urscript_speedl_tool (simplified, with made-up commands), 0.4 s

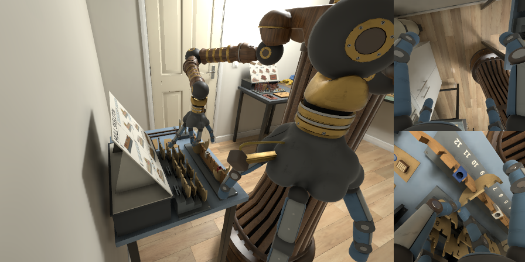R 2 534 832, -8 100 -1, 41 2 -91, 0, tips 0 -9 178, 115 0 177, 0 9 178, -124 0 174. L 161 287 214, 0 100 0, -87 0 50, 195, tips 0 110 179, 110 0 179, 0 -110 179, -110 0 179. Base. Camera 645, 2 49 87, 100 -4 0

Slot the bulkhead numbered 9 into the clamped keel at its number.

right: speedl(in_tool([0.002, 0.001, 0.010, 0.00, 0.00, 0.00]), a=5)
right: rq_move(255)
right: set_thumb([0.000, 0.000, 0.000])
right: set_index([0.000, 0.000, 0.000])
right: set_middle([0.004, -0.001, 0.001])
right: set_ring([0.000, 0.000, 0.000])
left: speedl(in_tool([0.000, 0.000, 0.000, 0.00, 0.00, 0.00]), a=5)
left: rq_move(0)
left: set_thumb([0.000, 0.000, 0.000])
left: set_index([0.000, 0.000, 0.000])
left: set_middle([0.000, 0.000, 0.000])
left: set_ring([0.000, 0.000, 0.000])
set_base([0.000, 0.000, 0.000])
